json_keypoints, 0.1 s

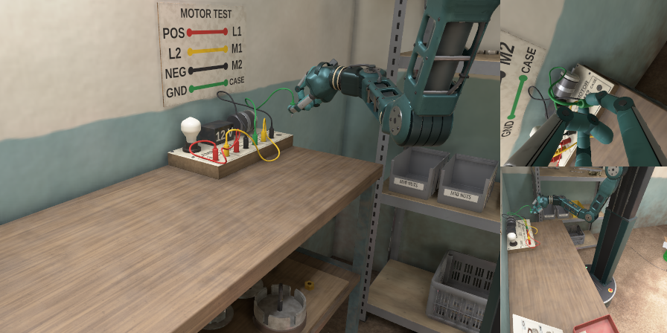R 402 -444 134, 71 -37 -60, -54 26 -80, 21, tips 0 30 106, 11 6 150, -12 7 150. Base. Camera 204 674 359, 26 -90 -34, -96 -28 1
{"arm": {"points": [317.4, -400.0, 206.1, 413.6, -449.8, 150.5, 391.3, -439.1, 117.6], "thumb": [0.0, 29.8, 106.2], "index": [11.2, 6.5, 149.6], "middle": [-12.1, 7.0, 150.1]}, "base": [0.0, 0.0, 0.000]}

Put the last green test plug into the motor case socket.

{"arm": {"points": [326.6, -410.2, 200.1, 417.9, -452.5, 133.5, 402.7, -445.5, 113.4], "thumb": [0.0, 29.7, 106.0], "index": [-6.6, -4.1, 137.6], "middle": [6.0, -3.5, 138.3]}, "base": [0.0, 0.0, 0.001]}
